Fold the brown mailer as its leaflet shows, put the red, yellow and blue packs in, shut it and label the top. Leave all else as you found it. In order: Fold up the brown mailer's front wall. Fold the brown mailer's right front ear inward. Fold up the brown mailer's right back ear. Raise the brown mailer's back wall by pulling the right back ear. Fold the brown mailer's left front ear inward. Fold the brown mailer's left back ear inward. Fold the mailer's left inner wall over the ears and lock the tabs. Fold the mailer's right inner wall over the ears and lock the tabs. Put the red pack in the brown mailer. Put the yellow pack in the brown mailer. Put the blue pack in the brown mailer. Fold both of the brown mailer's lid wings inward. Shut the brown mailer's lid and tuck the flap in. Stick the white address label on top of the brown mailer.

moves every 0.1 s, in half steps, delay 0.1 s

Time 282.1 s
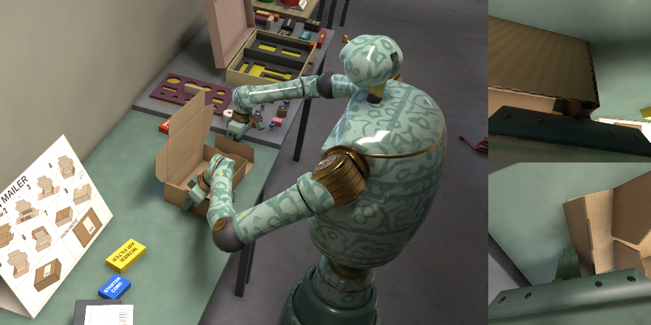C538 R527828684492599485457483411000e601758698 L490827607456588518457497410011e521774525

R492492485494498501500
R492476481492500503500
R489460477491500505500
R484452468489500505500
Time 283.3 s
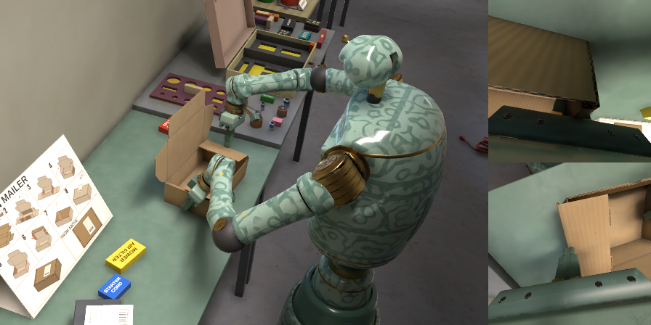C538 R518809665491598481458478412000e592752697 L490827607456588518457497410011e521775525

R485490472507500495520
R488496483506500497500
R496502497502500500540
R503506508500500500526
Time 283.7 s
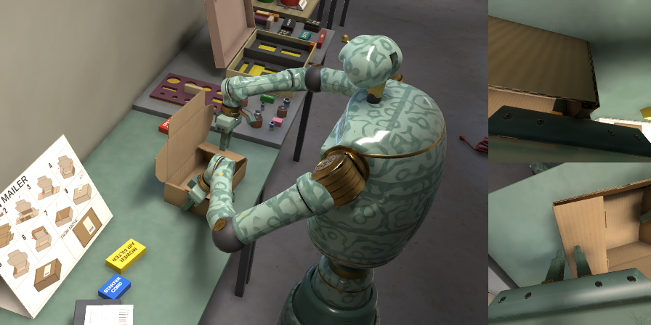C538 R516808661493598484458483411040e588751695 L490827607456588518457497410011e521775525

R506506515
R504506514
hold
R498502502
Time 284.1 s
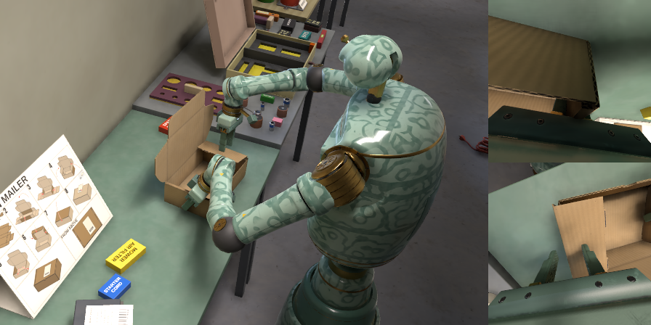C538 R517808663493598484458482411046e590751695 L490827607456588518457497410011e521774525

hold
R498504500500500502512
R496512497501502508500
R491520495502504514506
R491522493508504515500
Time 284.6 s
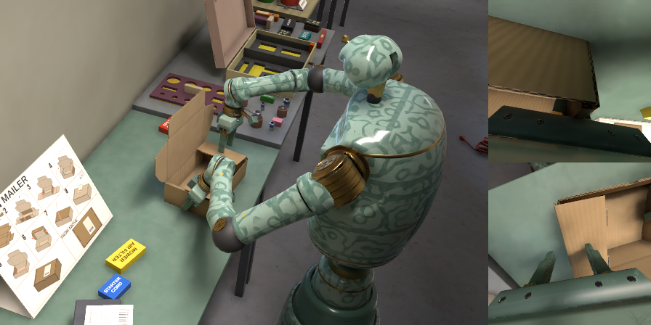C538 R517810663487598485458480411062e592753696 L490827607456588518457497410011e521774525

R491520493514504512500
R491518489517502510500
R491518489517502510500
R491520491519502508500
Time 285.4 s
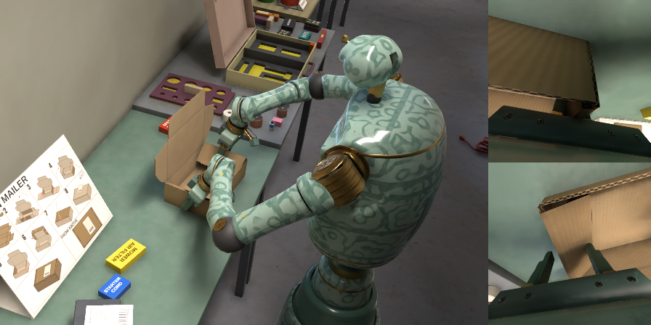C538 R514817660471595509457496410061e591758693 L490827607456588518457497410011e521774525

R495538505521500522485
R497540506519500524500
R499532508515500520488
R504518514509500511500
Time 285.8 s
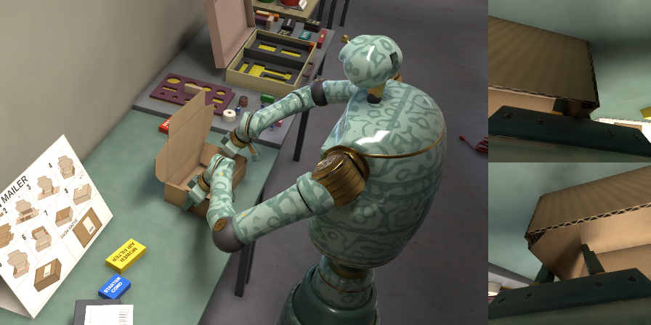C538 R514824661457588521457500410035e595763692 L490827607456588518457497410011e521774525

R509508523506500501474
R509502521
R504496514
hold
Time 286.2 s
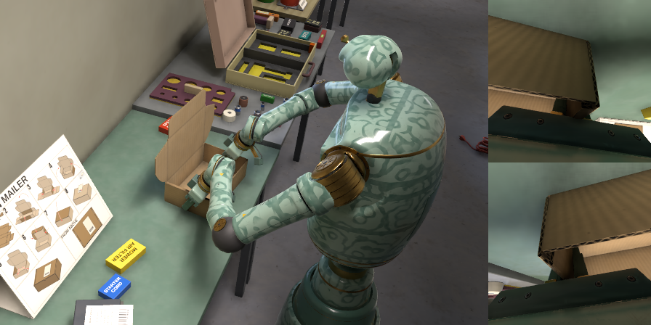C538 R515825663455587522457501410012e597763693 L490827607456588519456497410011e521774525

hold
R499498508502500500496
hold
hold
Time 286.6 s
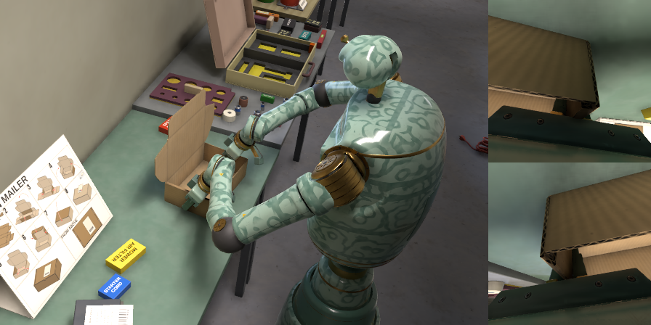C538 R515824663455586522457501410010e597763693 L490827607456588519456498410011e521774525

hold
R498504504
R496512502
R496518502502500498500
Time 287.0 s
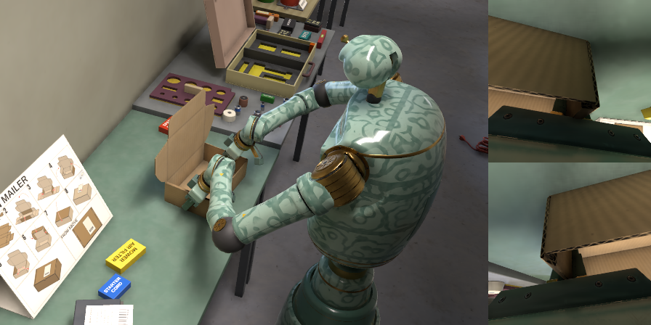C538 R515825663455586522457501410010e597764693 L490827607456588519456497410011e521774525

R496520502504500498500 L496522498
R498528502506500497500
R498534502505500495500
R498540502
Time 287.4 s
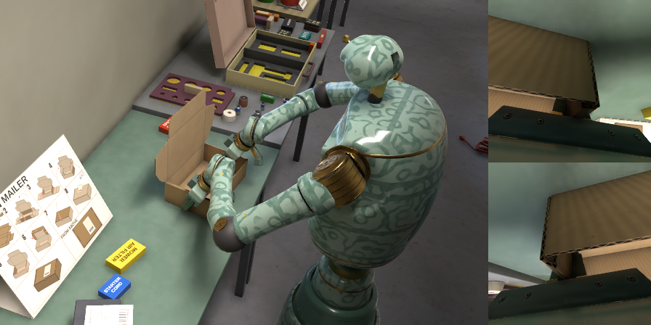C538 R515825663455586524457502410010e597764692 L490827607456588519456497410011e521774525

R498544502505500495500
hold
hold
hold
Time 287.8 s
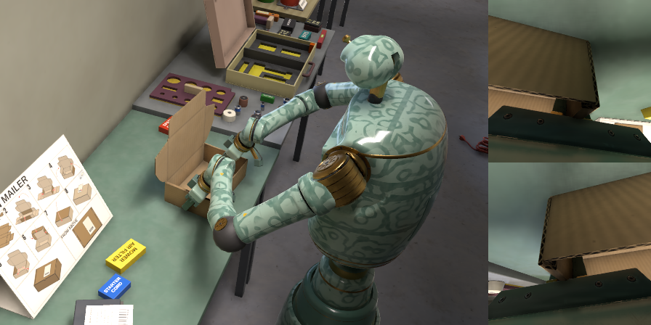C538 R515826664456586524457503410011e597765692 L490827607456588519456497410011e521774525

hold
R498520500 L498510500
R498502500504500498524 L498500500503500506523
R498496500 L498496500
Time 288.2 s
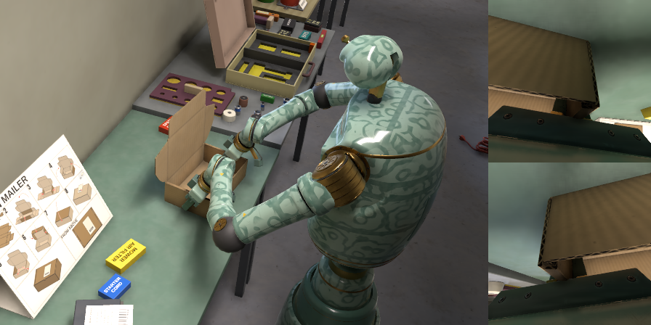C538 R515826663456587524457503410010e597765692 L490827607456588519456497410028e521775525

R498488500 L500490500
R506462497 L508462497e492488497
R511430493 L513430494e485480494
R519406490 L517406492e481476494
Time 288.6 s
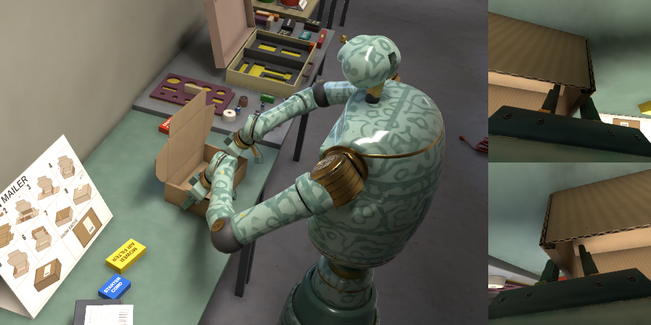C538 R516819663456586525457505410034e597762694 L491819607454587519456497410034e519773523

R521404493 L519404490498502498500e481474496
R524432513 L511434475491508489500
R525468541500498496500 L499468462485516476500
R530488569501478488500 L495488454480522470500
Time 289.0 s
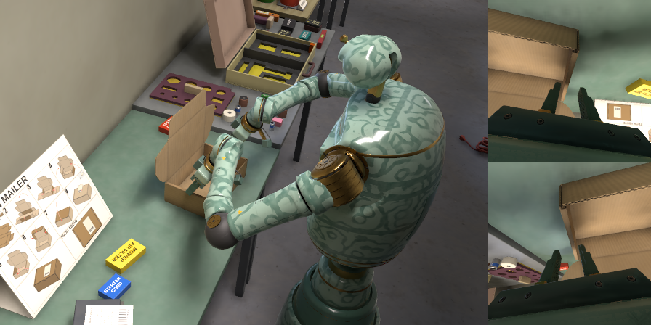C538 R521804666457587525458505409034e600756699 L494805602462591517451496413034e515767521

R535490588499456478500 L492490453480524468500
R532494599501444472500 L492490451480522468500
R524500602500442470540 L494490452480522468500
R514506603500440470500 L492492451480522468500
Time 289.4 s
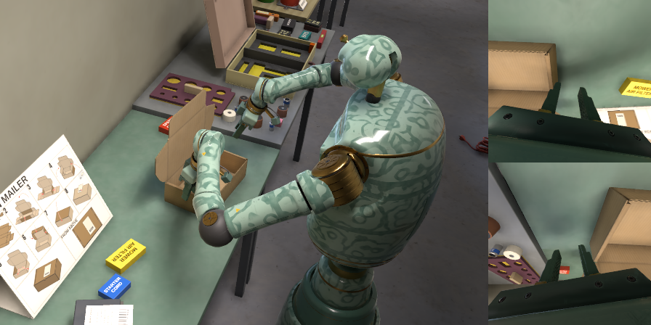C538 R527803685466593512493510401039e612747707 L492803592485599508436497423034e512760516

R510510603500438470500 L493494455482522470500
R510516603502438469500 L496496470488514481500
R510520603502438469500
R512522603502438469500
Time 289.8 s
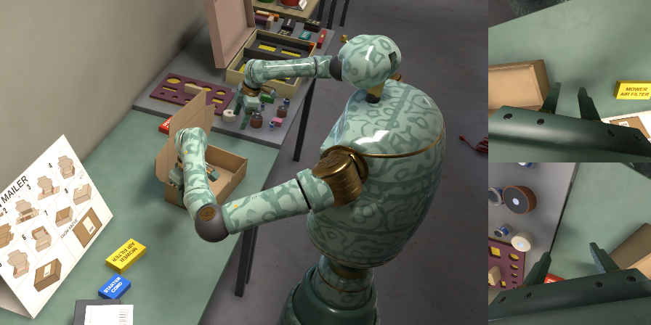C538 R528806707484599502538507408074e609745707 L491803586500600500428500430034e510756516

R514526597503442471500
R512522581502458480500
R509518561503474488500
R506508534
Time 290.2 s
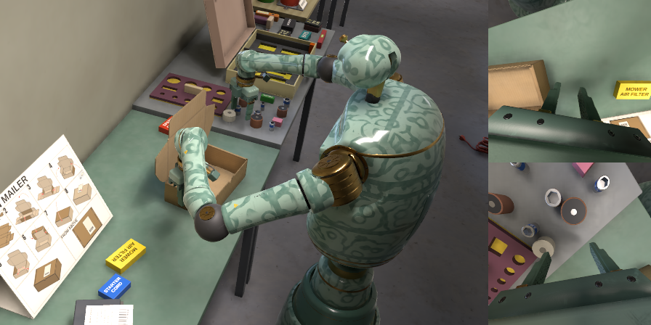C538 R530811724499600499565500424074e599745703 L491803586499600500428500430034e510756516

R503502512
hold
hold
hold
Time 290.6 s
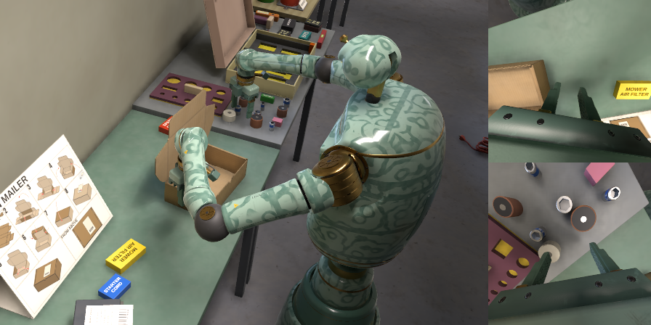C538 R531811726500600500566500425074e599745703 L491803586499600500428500430034e510756516

hold
R502500498 L502498498
R504500498 L502498496
hold
hold
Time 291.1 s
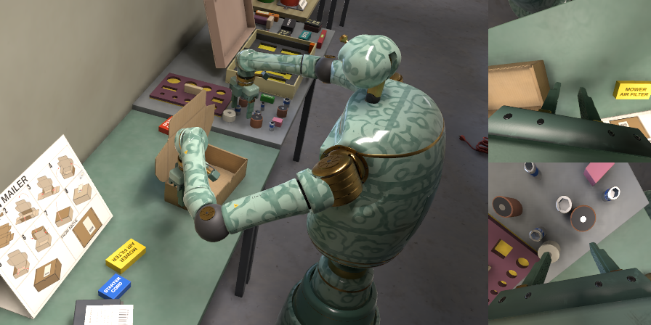C538 R531811726500600500566500425074e599746703 L491802585499600500428500430034e510756515

hold
B501499502
B504495509
B509490519
B514485530
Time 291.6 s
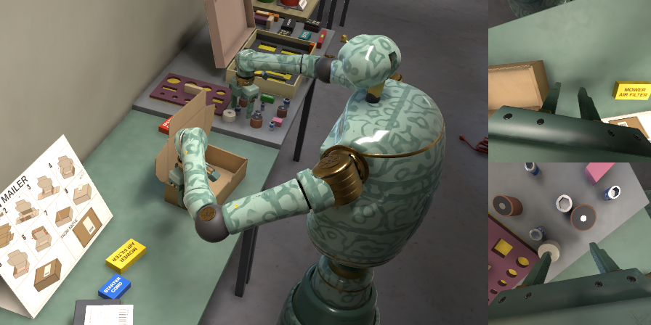C538 R528811725500600501567501426074e595746705 L491802585499600500430500429034e510756515

B518480538
B521476545
B523474549
B525474552
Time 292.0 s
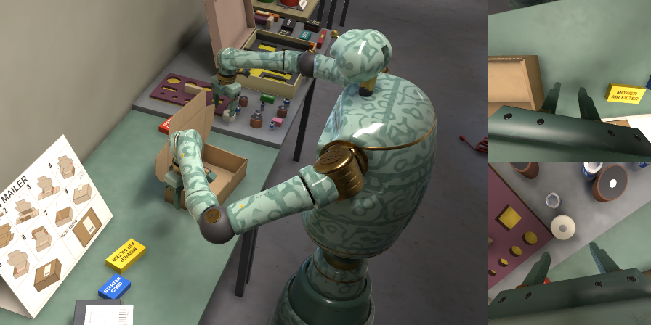C538 R508811725500600500575500434074e575746713 L487802581499600500438500421034e515756514

B525474552
B525474551
B522476546
B519479540
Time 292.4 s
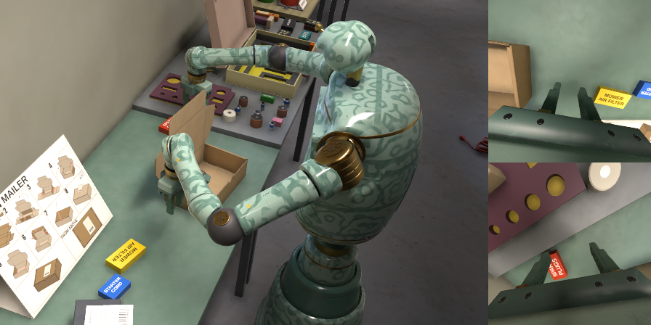C538 R481812721500600500584500446074e551746719 L482803575499600500450500413034e519756513

B515483532
B511488523
B506493513
hold
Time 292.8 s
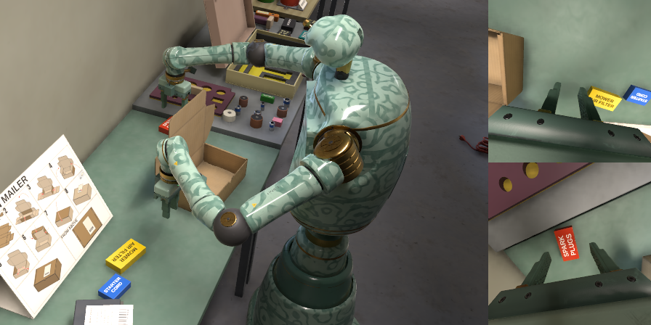C538 R467812717500600500588500453074e538746720 L479803572499600500458500409034e522756513

hold
hold
hold
hold
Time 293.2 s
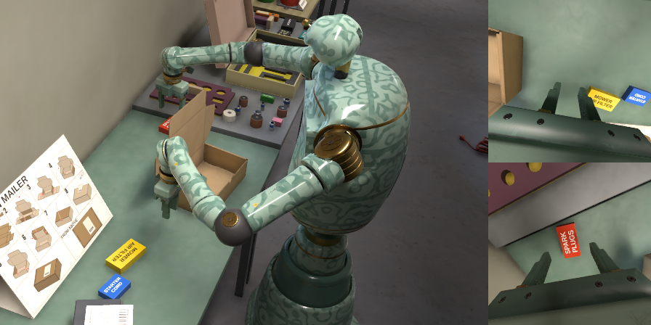C538 R466811717500600500589500454074e538746720 L480802572499600500458500409034e522756513

R500516500
R500534498
R498556496
R496566498500498500500
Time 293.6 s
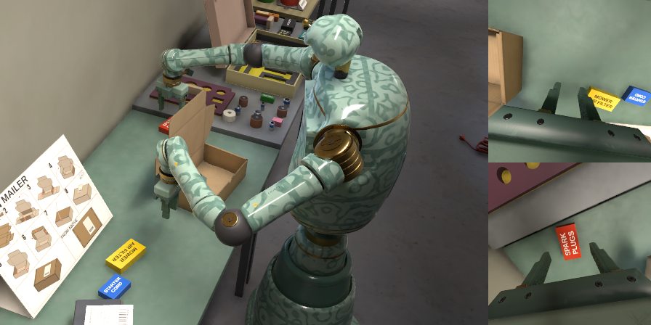C538 R466816717500600500589500454074e537748718 L480802572499600500458500409034e522756513

R498562498
R500546498
R500526498
hold
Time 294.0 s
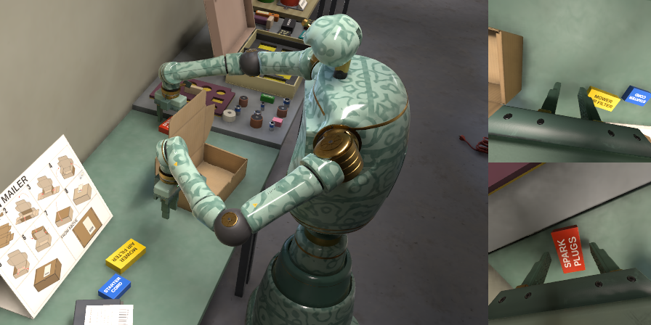C538 R466828716500600500589500454074e535753713 L479803572499600500458500409034e522756513

hold
R502498500500500500475
hold
hold
hold
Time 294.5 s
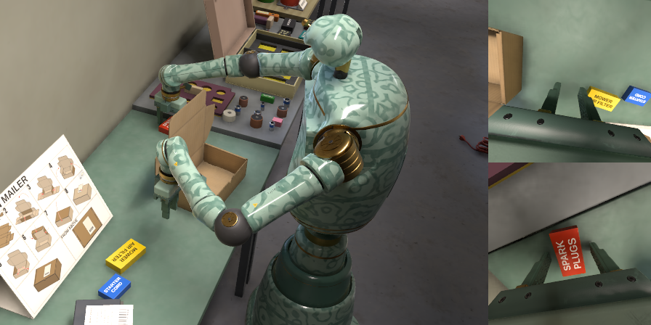C538 R465829716500600500589500454074e535753713 L480803572499600500458500409034e522756513

hold
hold
hold
hold
R500498500500500500497
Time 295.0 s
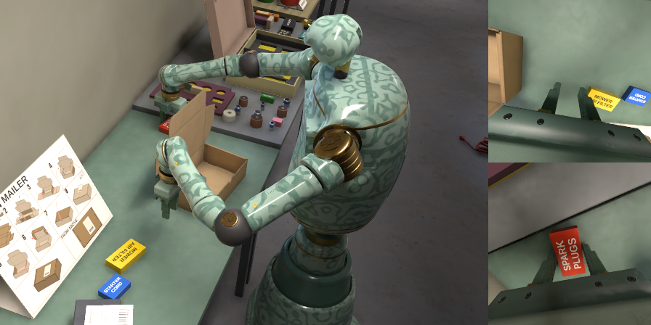C538 R465829716500600500589500454049e535753713 L480803572499600500458500409034e522756513

hold
R500498500500500500497
hold
R500498500500500500497
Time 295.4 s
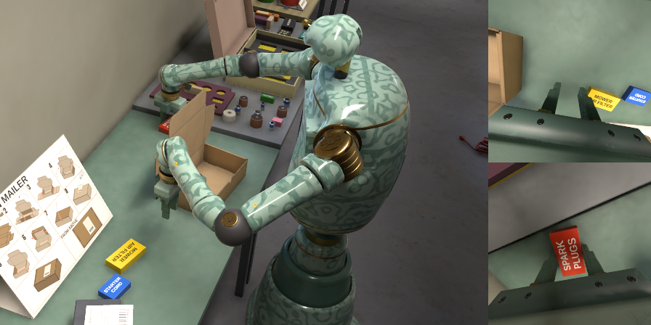C538 R465828716500600500589500454044e535753713 L480803572499600500458500409034e522756513

hold
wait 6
R502478500
R502456500
R504432502
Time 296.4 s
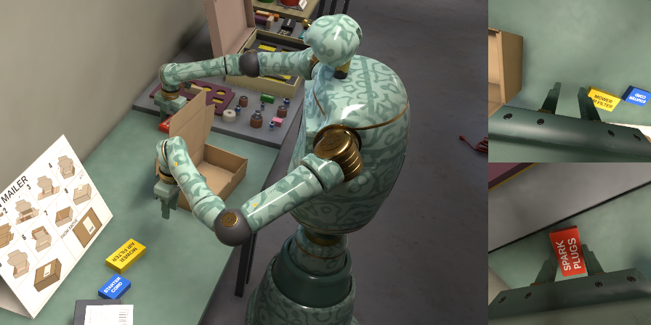C538 R465824716500600500589500454044e536751715 L479803572499600500458500409034e522756513

R510418499
R520412498
R528416495
R528430495
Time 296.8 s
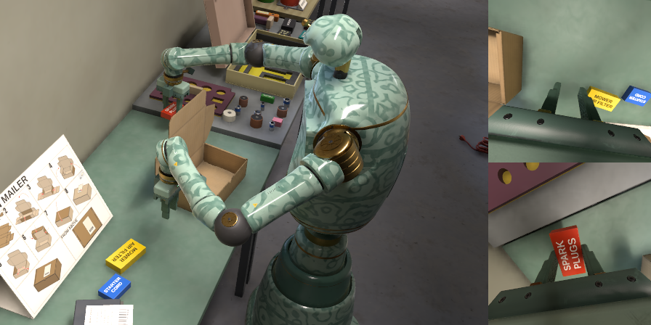C538 R469808716500600500589500454044e541745723 L479803572499600500458500409034e522756513

R524448497
R516472498
hold
hold
